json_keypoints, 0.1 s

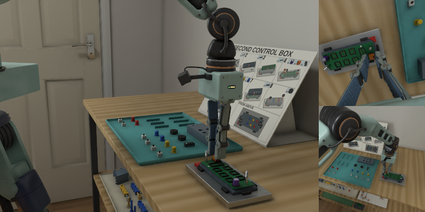R 629 79 59, 0 -1 -100, -61 80 -1, 19. Base. Camera 708 -655 338, -28 93 -24, 96 29 0
{"arm": {"points": [629.2, 79.7, 179.3, 641.2, 63.5, 59.4, 617.6, 94.5, 59.2]}, "base": [0.0, 0.0, 0.000]}

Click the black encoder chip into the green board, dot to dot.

{"arm": {"points": [628.7, 81.6, 194.3, 639.7, 64.7, 74.4, 618.0, 97.1, 74.2]}, "base": [-0.2, 0.1, 0.000]}
